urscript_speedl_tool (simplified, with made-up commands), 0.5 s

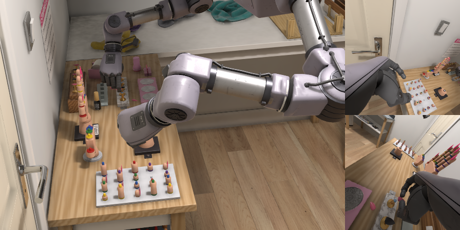R -237 892 1868, 0 100 0, -5 0 -100, 1, tips 16 34 109, 22 55 110, 5 45 63, -12 43 55, -28 40 51. L -101 639 1139, 8 69 72, 99 -16 4, 24, tips 15 -20 125, 23 -73 125, 5 -43 74, -11 -40 66, -27 -38 59. Base. Camera 949, -2 47 88, 100 5 0

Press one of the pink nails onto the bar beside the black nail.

right: speedl(in_tool([0.018, -0.005, 0.022, 0.00, 0.00, 0.02]), a=5)
right: rq_move(255)
right: set_thumb([0.000, 0.000, 0.000])
right: set_index([0.000, 0.000, 0.000])
right: set_middle([0.000, 0.000, 0.000])
right: set_ring([0.000, 0.000, 0.000])
right: set_little([0.000, 0.000, 0.000])
left: speedl(in_tool([0.000, 0.000, 0.000, 0.00, 0.00, 0.00]), a=5)
left: rq_move(193)
left: set_thumb([0.000, 0.000, 0.000])
left: set_index([0.000, 0.000, 0.000])
left: set_middle([0.000, 0.000, 0.000])
left: set_ring([0.000, 0.000, 0.000])
left: set_little([0.000, 0.000, 0.000])
set_base([0.000, 0.000, 0.000])
